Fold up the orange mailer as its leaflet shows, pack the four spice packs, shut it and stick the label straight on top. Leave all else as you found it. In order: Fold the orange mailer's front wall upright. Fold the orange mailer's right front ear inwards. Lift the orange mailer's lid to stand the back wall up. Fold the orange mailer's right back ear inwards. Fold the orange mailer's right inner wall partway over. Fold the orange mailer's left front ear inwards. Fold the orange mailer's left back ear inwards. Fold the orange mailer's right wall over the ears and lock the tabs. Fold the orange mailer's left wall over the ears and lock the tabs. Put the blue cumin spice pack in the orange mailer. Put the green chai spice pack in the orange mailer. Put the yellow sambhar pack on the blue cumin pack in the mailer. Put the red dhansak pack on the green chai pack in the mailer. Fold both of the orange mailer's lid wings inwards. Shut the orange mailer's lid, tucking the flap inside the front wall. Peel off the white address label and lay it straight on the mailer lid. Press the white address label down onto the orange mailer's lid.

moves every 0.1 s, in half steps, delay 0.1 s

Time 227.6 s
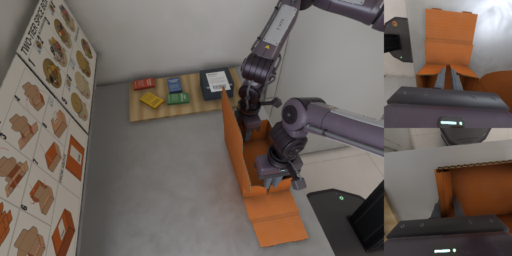C549 R539693407500600500516500401009e578589460 L549681350498600500401498484014e592578296

R500488497 L503504497
R500488497
hold
hold
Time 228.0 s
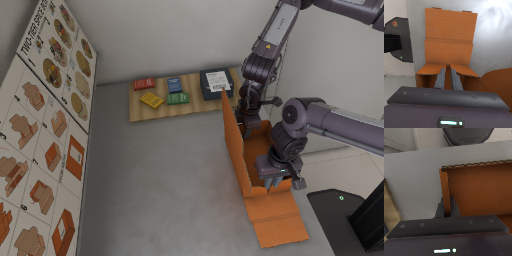C549 R539692407500600502516502401009e578588459 L549681350498600500401498484014e592578296

hold
R503502497494502500504
R503510497
R503514497
R501514498
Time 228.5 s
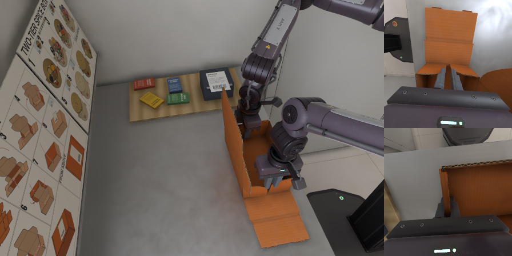C549 R539693407500600500516500401009e578590460 L549681350498600500401498484014e592578296

R501516498
R501522498
R501530498
R501536498
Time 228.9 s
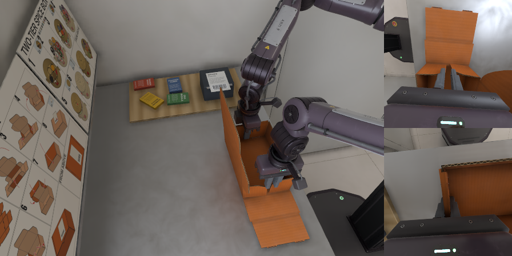C549 R539694407500600500516500401009e578590459 L549681350497600500401497484014e591578297

R501536498498500499504
hold
hold
hold
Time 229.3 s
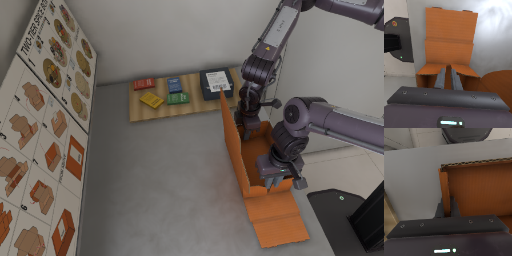C549 R539695407499600500516500401009e578591459 L549681350497600500401497484014e591579297

hold
R504528498
hold
hold
R504514498500500497490 L505476497
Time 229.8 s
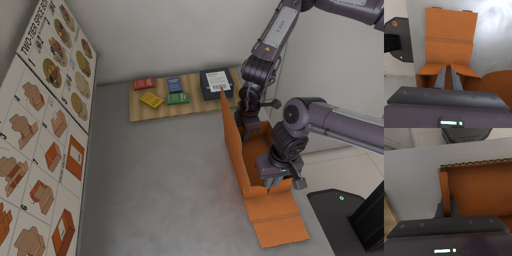C549 R538695407499600500516500401009e578591459 L549681350497600500401498484014e591579297

R504502498 L512450495500498497487
R504498498 L520442486504482495500
L531450474509464492500
L529462464514448491500
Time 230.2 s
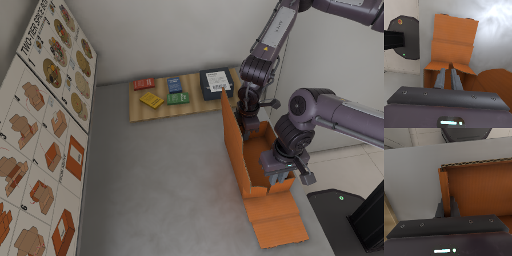C549 R538695407500600499516500401009e578591460 L552672348500600502403501475014e594575293

L520476459518436489500e525514429
L513484458518432486500e527518433
R503500500 L510486458519432485500
L510484458519432485500
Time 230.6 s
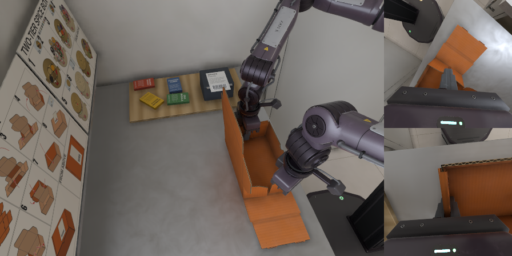C549 R539695407500600500516500401009e578591460 L555666338505598519431517429000e602578273

L509484457518432486500
L509484457519434487500
L507484458519434487500e552524441
L507484456518432486500e553520448
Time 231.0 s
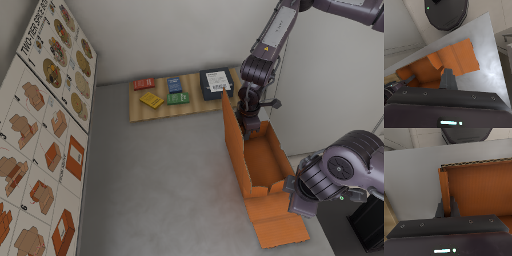C549 R539695407500600500516500401009e578591460 L557662329501594534477533409000e613584258

L505490451519436487500
R503500500493500499500 L499514438524454491500
R502500501484500497500 L494538425530474497500
R500500503474500496500e522508538 L492558434526488501500
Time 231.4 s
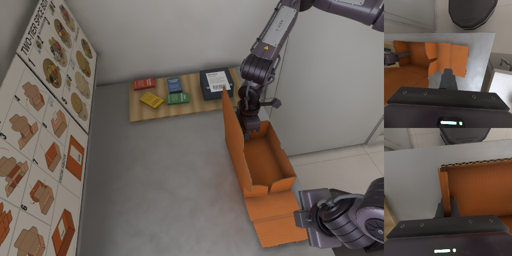C549 R539695407501600494516494402009e580591463 L556665315492587550513550414000e628592246

R502500504467502495500 L491566455519498503500
R503498505470502495500 L495562488510500501500
R500498506476500497500 L498554509
R500498503486500498500 L501530511
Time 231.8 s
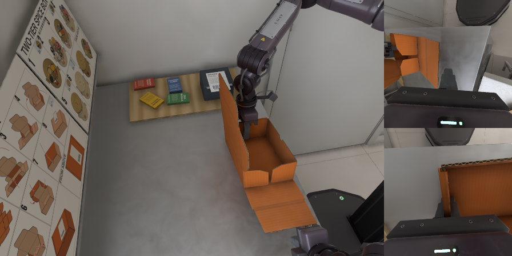C549 R539695407504596473515473405009e586594472 L555679310491582557514558420000e630599245

hold
L503498500
hold
L502498504
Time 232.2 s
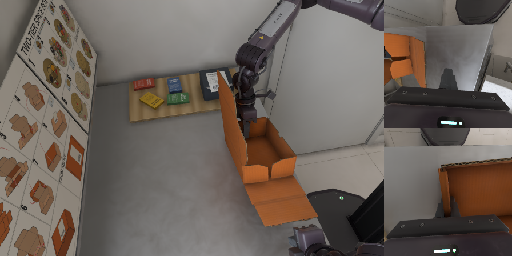C549 R539695407505596471515471406009e586594472 L555680310491582557514558419000e630599245

L499494526e482492508
L495488549
L493484563
L491484564497500500540
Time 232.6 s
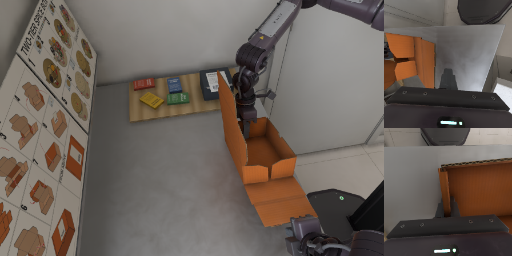C549 R539695407505596471515471405009e586594472 L553678319491582557514558419000e625598248

R503498500504500501500 L496480547487500499540
R501498498511500502500 L497476527476500497540
R503498497519500503500 L497476527471500496540
R503498497526500504500 L497476540474500496540
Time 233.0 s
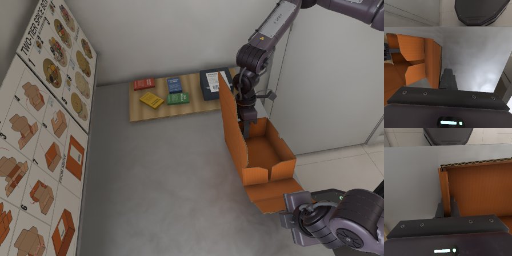C549 R539695407503598479515479404009e584593470 L552674328493589544515545412011e616594254

R503500497526500504500 L495480551479500497540
R503500497526500504500e469484451 L492484557483500498532e443474562
R504500498521500503500 L494492556486500498500
R503500500514498502500 L493500553490502499500
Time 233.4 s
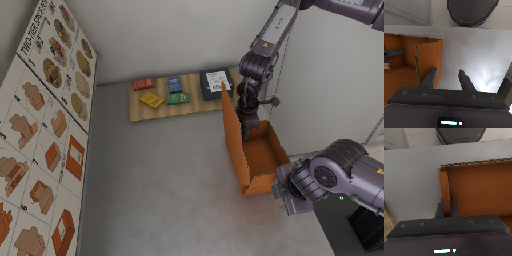C549 R539695407500600496515496401009e579590461 L550671340495595531516531406057e605589265

R503500500507498501500 L494510546
L497520537
R504498498 L496526531
L499530528500500500500
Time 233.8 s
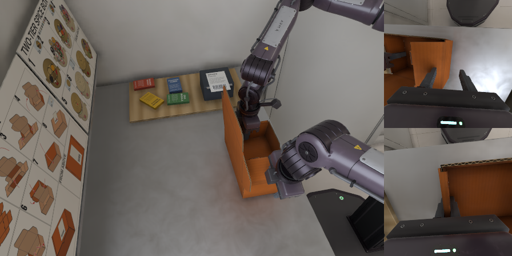C549 R538695407499600500516500401009e578590460 L549674348495596529515530406057e600590271

L498526530
L497520534496500499500
L499522523484500497500
L502528510471500496500e468486576
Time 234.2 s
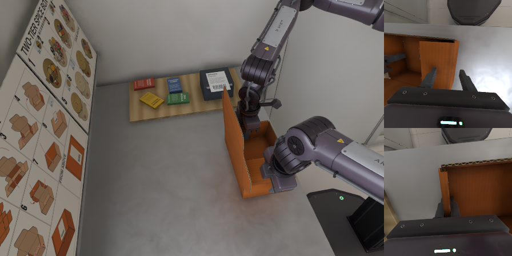C549 R539695407499600500516500401009e578590460 L548679354496596526515526405057e596593278

L503542497464500495500
L505554488464500495500
L506556487476500497500
L504548490490500499460
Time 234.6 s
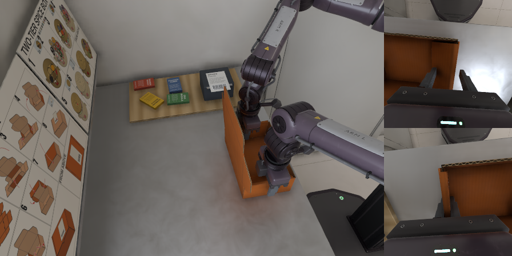C549 R539695407499600500516500401009e578590460 L548688354500600502516502401057e590592295

R503498497500500497500 L502530491497500500460
L504510493500500500460
hold
L503500497500500500460
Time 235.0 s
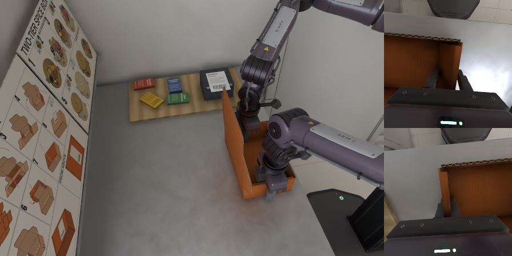C549 R539695406500600499516499401009e578590460 L548694353500600501516501401030e589595298

L503500497499500502470
L503500497
L503498503
L503494503501500498500
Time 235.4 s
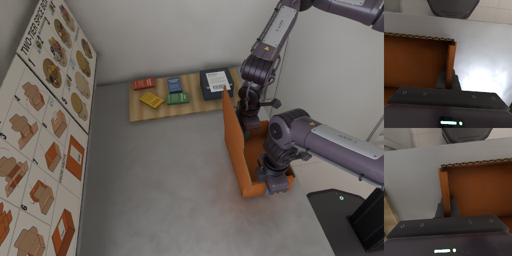C549 R538695408499600500516500401009e578590460 L548694352499600500516500401009e589595297

L503490500
L503488497
L503488500
R504500498 L502488501
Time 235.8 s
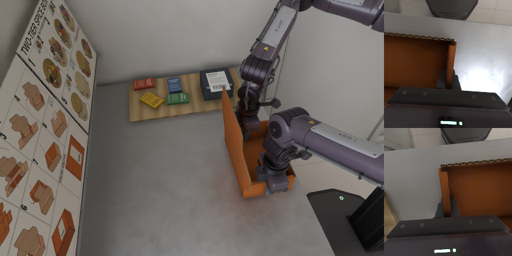C549 R538695407501600499516499401009e578590460 L548692352501600499516499401009e589595297

hold
L502494501
hold
hold
L502502501506500502504
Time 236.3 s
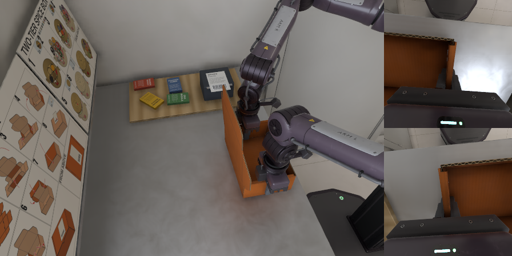C549 R539695407501600498516498401009e578590460 L548692352501600498516498401009e589594298

L502510501
L503514500
L501514498
L503516500500500500500
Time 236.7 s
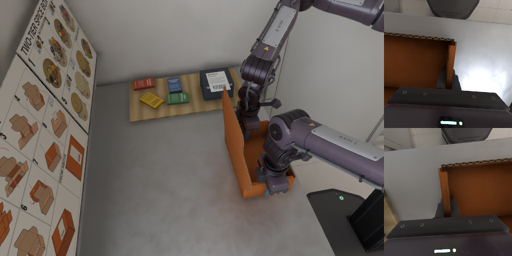C549 R539695407499600500516500401009e578590460 L548694352499600500516501401009e589595296

L503522500
L503528500
L501534498
L501534498
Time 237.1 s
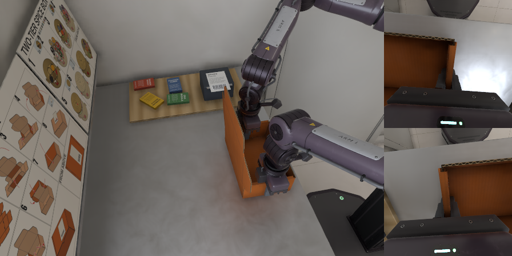C549 R539695407499600500516500401009e578590460 L548694352499600500516500401010e589596297

L503532497501500498504
hold
L504532498
hold
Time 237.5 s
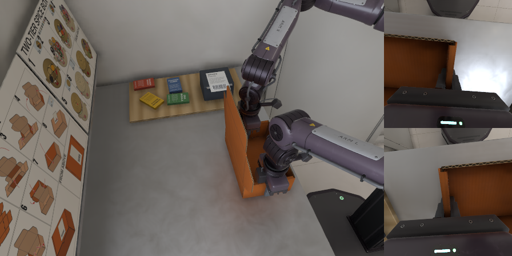C549 R539695407499600500516500401009e578591460 L548694352499600500516500401009e589596297

hold
hold
hold
L504514498501500498490e499502502
L504502498501500498515
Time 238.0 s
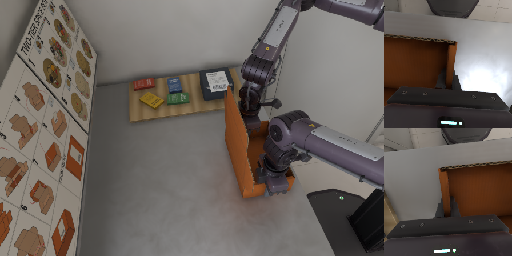C549 R539695407499600500516500401009e578591460 L548695352499600500516500401009e589597297

L504498498
hold
hold
hold
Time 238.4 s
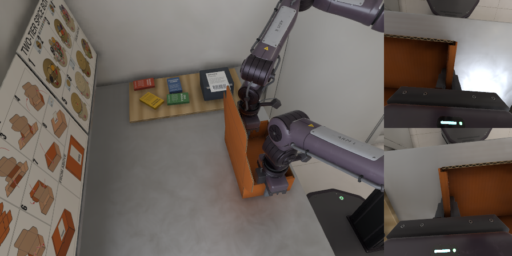C549 R538695407500600500516500401009e578590460 L548695352500600500516500401013e589595297

hold
L503494497
L503472497
L503444500
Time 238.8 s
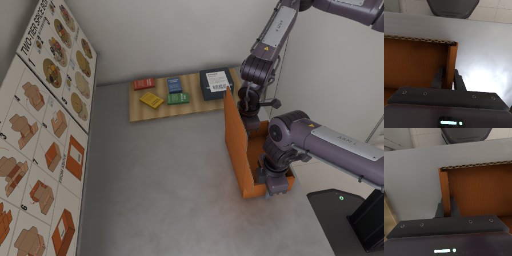C549 R539695407500600500516500401009e578590460 L548693352500600501516501401024e589594296

L504422498
L504418495e507454495
L505444483
L505478473
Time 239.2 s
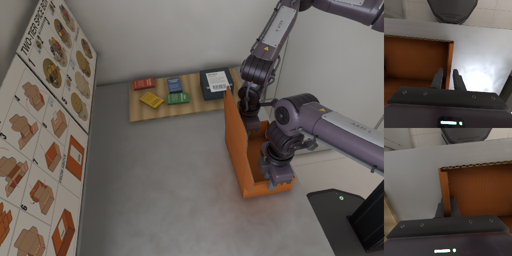C549 R539695407500600500516500401009e578590460 L548677351499600501516501401024e591585293

L506504478
L504520490
L504524498
L501522498
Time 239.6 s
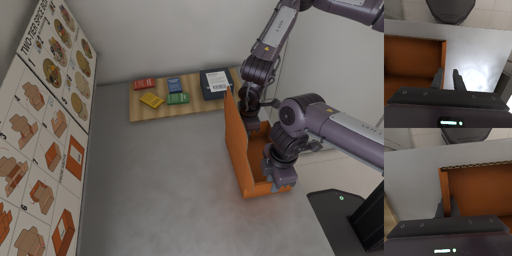C549 R539695407499600500516500401009e578590460 L549678348500600501516501401024e591586291

L501522498
hold
hold
hold
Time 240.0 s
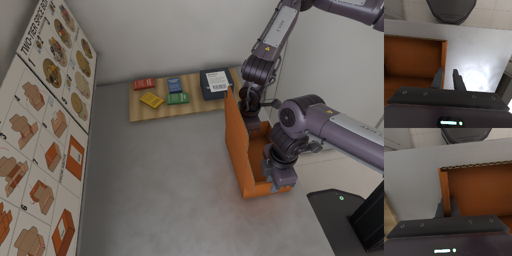C549 R539695407499600500516500401009e578590460 L549678348499600502515502401024e591587291

hold
R501496498 L503502497
R501494498 L503484497
R503492500 L501468498
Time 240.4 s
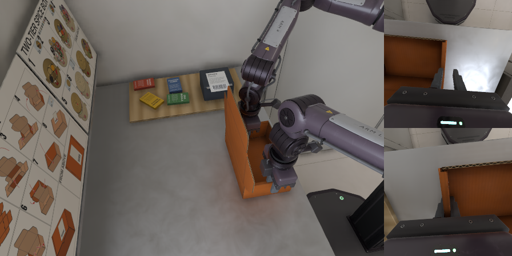C549 R539695407500600500516500401009e578590460 L549678348500600501515501401024e591587291

R504494498 L504460498e503468508
L507474498
L504490498
hold
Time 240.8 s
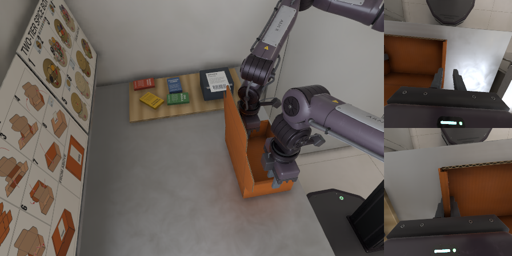C549 R539694407501600500516500401009e578590460 L549672348500600501516501401024e592582291

hold
hold
hold
B502497505
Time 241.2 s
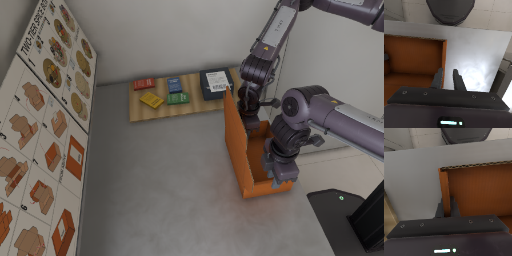C549 R539694407501600500516500401009e578590460 L549672348500600501516501401024e592582291

B508487518
B515473535
R497502503500500500500 B522462550
R496504507 B527456558
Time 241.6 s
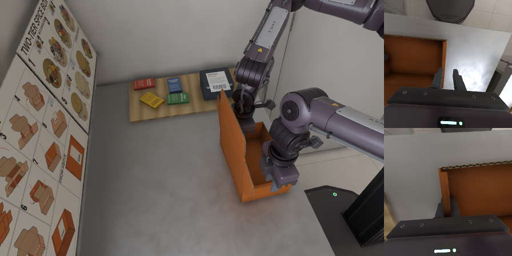C549 R531694403500600500523500403009e569590459 L546672345499600501523501403024e592582292

B527455558
B524460553
B518470541
B510483524
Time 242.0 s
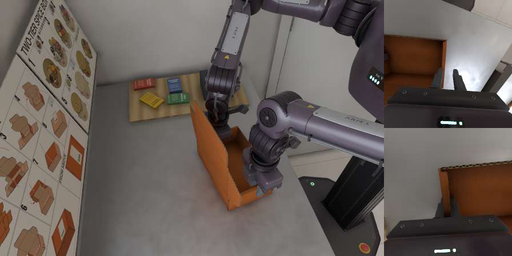C549 R511695397500600500539500408009e540590457 L535672342500600500539500408024e592582296

hold
hold
hold
hold
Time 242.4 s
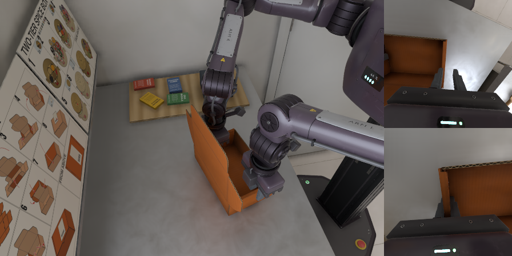C549 R511694394500600500542500409009e534590455 L536672339499600501542501409024e593582296

hold
hold
hold
hold
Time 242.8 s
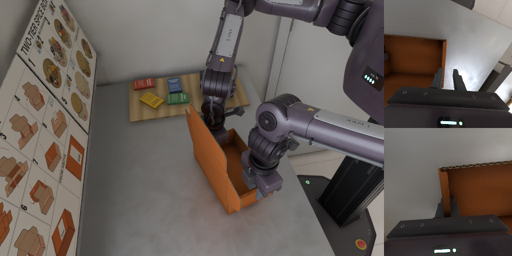C549 R510695394500600500542500409009e534590455 L535672340500600500541500409024e592582297

hold
hold
R496498526500508500500 L504494498500516500506
R488500553500518500500 L507490495500532500500
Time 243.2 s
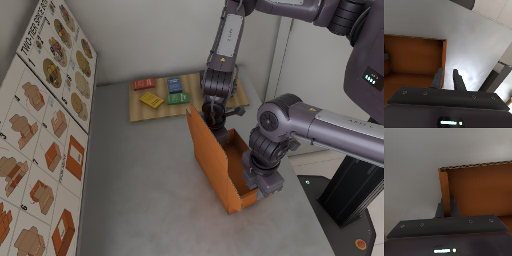C549 R510694395500600500541500409009e534590455 L536672340500600501540501408024e593582297

R482500575498524499500 L511484494500546500500
R480500583500526500500 L514480493500556500500e510468501
R485500572500524500500 L514478491500560500500e511454509
R491500553500518500500 L514480491500560500500e512458508
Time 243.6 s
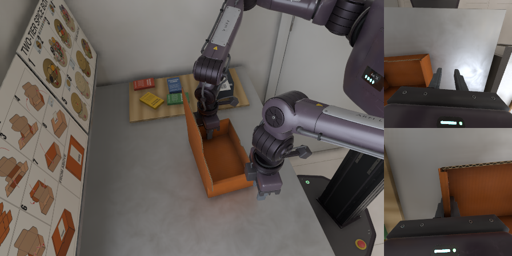C549 R505695411501600500524500403009e537591467 L537668339500600500504500400030e594577296

R495500527502510501500 L512480489500560500500
R499500507 L512480486500560500500
L512482489500560500500
L512482492500560500500
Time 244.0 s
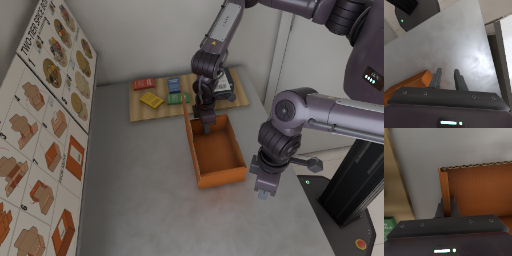C549 R504695416500600500518500402009e540592472 L540664336500600500458500409030e598569296

L512480492500560500500
L512478489499560502500
L512480489500560500500
L512482492500558500500
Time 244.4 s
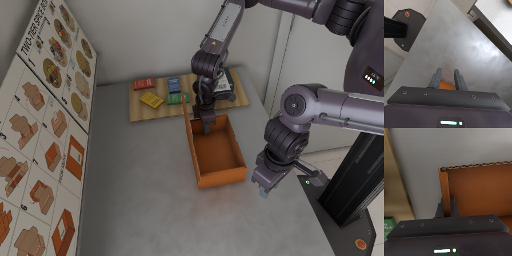C549 R504695416500600500518500402009e540592472 L542660334500600500418500442030e602563296

L511484494500546500500
L510488495500534500500
L505492497500518500500
hold
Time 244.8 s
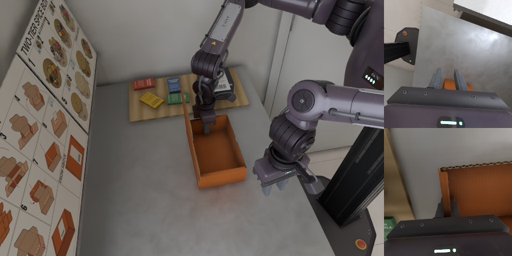C549 R504695416500600500518500402009e540592472 L543657334500600500406500466030e604561296

hold
hold
R503498500500500500515
hold
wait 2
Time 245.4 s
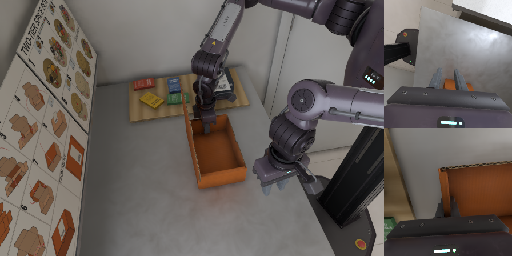C549 R504695416500600500518500402009e540592472 L543657334500600500406500466030e604561296

hold
hold
R503482500
R501456498
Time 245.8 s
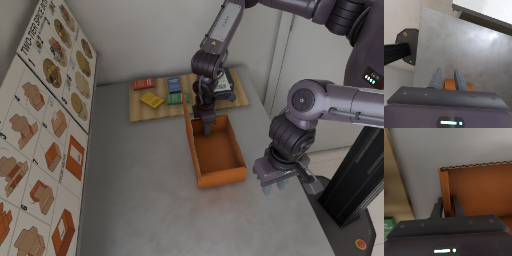C549 R504695416500600500518500402024e540592472 L543657334500600500406500466030e604561296

R501430498e506470502
R501414498
R499426507
R500460521
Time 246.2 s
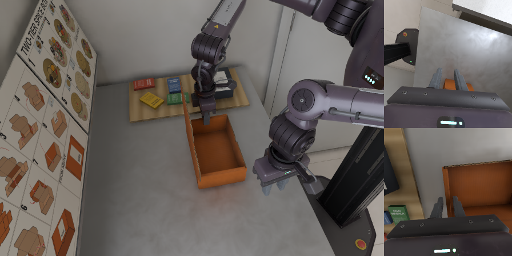C549 R503678417499600500518500402024e542585476 L543657333500600500406500466030e604561296

R497492524
R499512513
R503520503500502500500
R503520497
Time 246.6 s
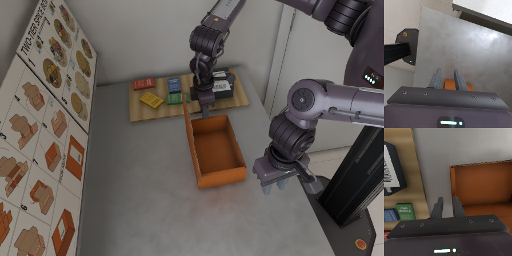C549 R503678420500600500518500402024e544586478 L543657334500600500406500466030e604561296

R503522500 L503500497
hold
hold
hold
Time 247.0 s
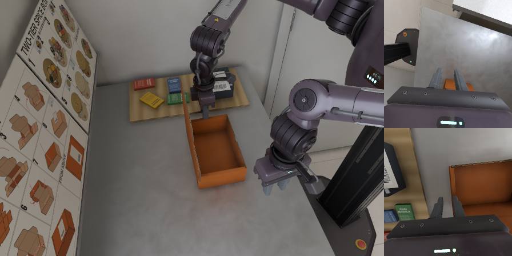C549 R503678420499600499517499401023e544586478 L543657333500600500406500466030e603561296

hold
hold
R504492501
R508466507504494498540
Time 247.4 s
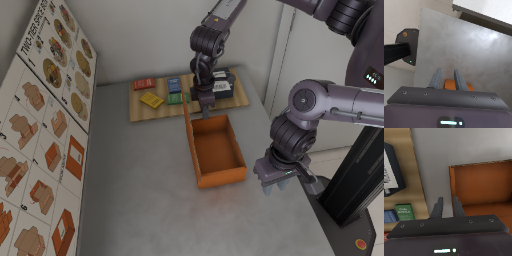C549 R503678420500600499517499401024e544586478 L543657333500600500406500466030e603561296

R509450526504472498540e514478515
R512452550503450497540e520480523
R506468566504438495540e520490526
R495486575505432494540e514498518
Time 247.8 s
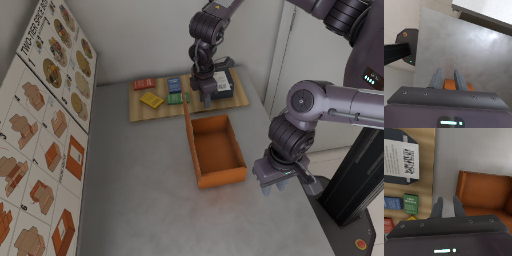C549 R504669430502600502548501412039e548583484 L543657333500600500406500466030e604560296

R474498581507430492540e508498509
R457502585508430494533e498494496
R445504587508432497500
R440506586507436498500
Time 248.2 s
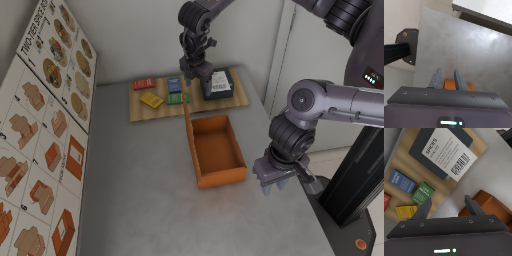C549 R497669446505600507582500443087e550583485 L543657333500600500406500466030e604561296

R439508588508440499500
R436508588507440501500
R435508586507440501500e480494472
R436508582508442499500e477498466
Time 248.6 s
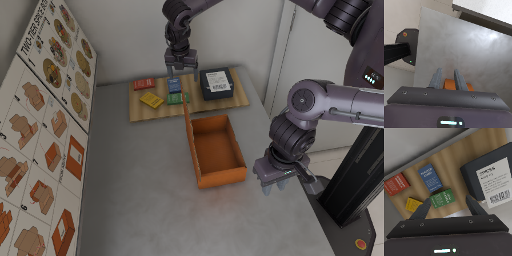C549 R480672468501599514600501492087e547582482 L543657334500600500406500466030e604561296

R448504566506452500500e477512472
R463504548504464501500e482520481
R482500524503480503500
R496498507
